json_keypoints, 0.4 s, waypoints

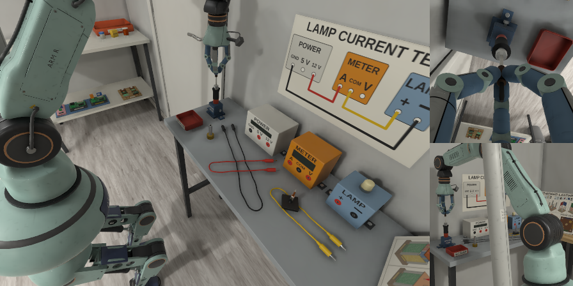R 524 157 994, 0 0 -100, -100 8 0, 4, tips 0 -9 146, 9 5 146, -9 5 146. Base. Camera 189 -511 1317, 33 66 -68, 90 -44 1
{"arm": {"points": [523.7, 157.2, 1114.5, 535.7, 156.2, 994.5, 511.8, 158.1, 994.5], "thumb": [0.0, -9.4, 145.9], "index": [8.8, 4.6, 146.1], "middle": [-9.0, 5.4, 146.0]}, "base": [0.0, 0.0, 0.000]}

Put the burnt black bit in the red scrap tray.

{"arm": {"points": [496.1, 152.1, 1137.9, 513.2, 154.7, 1018.7, 493.3, 156.1, 1017.6], "thumb": [0.0, 3.3, 138.8], "index": [-6.6, -3.8, 136.2], "middle": [6.0, -4.6, 136.0]}}
